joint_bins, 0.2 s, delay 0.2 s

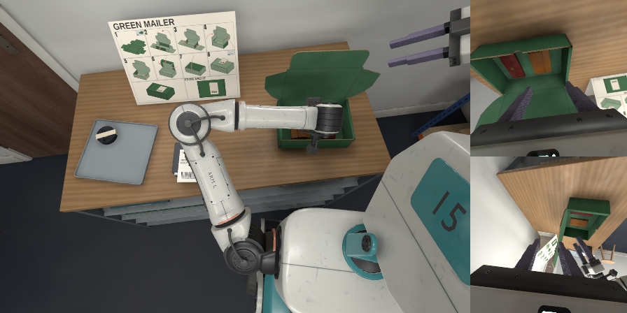R joints 110 35 -84 54 -45 81 -63, 610 -129 267, 18 76 -62, -98 10 -16, 49. L joints 122 30 -100 118 -97 85 94, 484 101 131, 57 7 -82, -12 99 -1, 88. Torso joints 194. Base. Camera 46 234 819, 35 9 -93, 11 -99 -5

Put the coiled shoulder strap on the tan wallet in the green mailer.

128 128 128 127 128 128 128 98 133 171 124 144 127 129 103 185 127 128 128 128
